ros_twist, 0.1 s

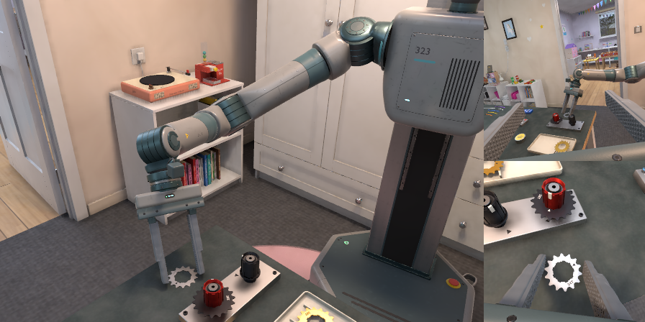R 777 -302 17, 34 47 -82, 81 -59 0, 59. L 607 229 341, 25 -97 -7, -97 -25 -2, 128. Camera 1177 92 558, -74 -48 -47, -54 84 0

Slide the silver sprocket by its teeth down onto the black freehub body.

right_twist: {linear: {x: 0.001, y: 0.002, z: 0.110}, angular: {x: -0.01, y: 0.06, z: -0.10}}
right_gripper: {position: 0.055}
left_twist: {linear: {x: 0.000, y: 0.001, z: 0.000}, angular: {x: 0.00, y: 0.00, z: 0.00}}
left_gripper: {position: 0.128}
